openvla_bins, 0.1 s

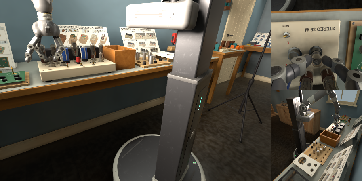R -445 -174 737, -8 92 37, -87 12 -49, 18, tips 0 -22 176, 30 95 176, 0 20 178, -30 94 177. Base. Camera 1086, 4 -91 -41

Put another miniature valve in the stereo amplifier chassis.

128 127 127 128 128 128 41 128 125 128 128 131 126 128 131 128 128 132 126 128 128 128
